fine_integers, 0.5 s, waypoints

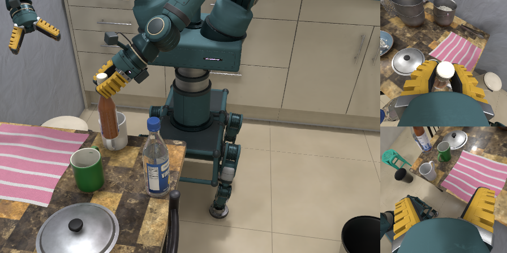R 437 -402 270, 52 52 -68, 62 -77 -11, 87. L 632 -138 279, 39 -71 -58, -88 -48 0, 20. Camera 1387 191 780, -78 -11 -62, -15 99 1
43739,-40213,27010,-24588,-8031,-10173,8701,63185,-13808,27877,21012,-12459,10756,2029

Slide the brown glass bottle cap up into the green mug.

43738,-40248,26993,-24578,-8030,-10172,8699,69963,-18812,27153,21216,-12253,10869,182
